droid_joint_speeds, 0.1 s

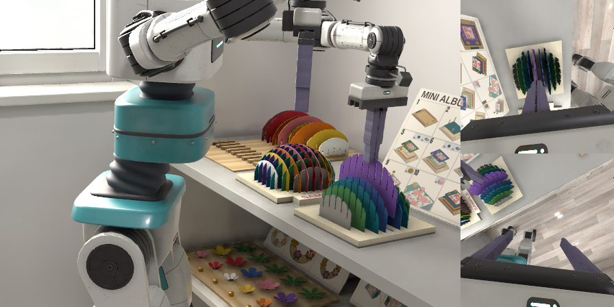R joints 117 52 -84 122 119 -103 74, 329 -200 326, 0 0 -100, 0 -100 0, 128. L joints 88 16 -86 82 88 -96 12, 487 58 158, -3 5 -100, -80 -60 -1, 1. Torso joints 387. Base. Camera 334 -1607 573, -9 96 -25, 99 11 4

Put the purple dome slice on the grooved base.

[0.00, 0.00, 0.00, 0.00, 0.00, 0.00, 0.00, 0.00, -0.11, -0.02, -0.05, -0.01, -0.09, 0.09, 0.00, 1.00, 0.000, 0.000, 0.000, 0.00]
